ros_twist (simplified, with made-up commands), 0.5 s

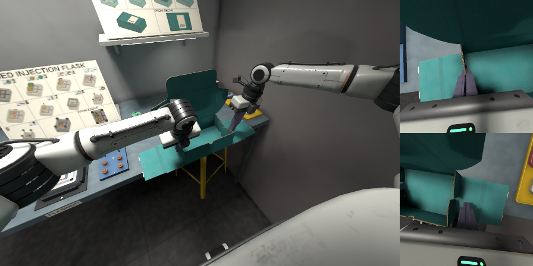R 517 -346 840, 13 18 -97, 13 -98 -17, 0. L 513 -84 819, 39 4 -92, 10 -99 0, 3. Base. Head -22 44. Camera 144 -31 1253, 67 -27 -69, -38 -93 0

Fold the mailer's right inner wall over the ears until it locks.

right_twist: {linear: {x: -0.094, y: -0.166, z: -0.017}, angular: {x: -0.14, y: -0.65, z: -0.07}}
right_gripper: {position: 0.018}
left_twist: {linear: {x: 0.000, y: 0.000, z: 0.000}, angular: {x: 0.00, y: 0.00, z: 0.00}}
left_gripper: {position: 0.002}
cmd_vel: {linear: {x: 0.000, y: 0.000}, angular: {z: 0.000}}
head: {pan: 0.00, tilt: 0.00}
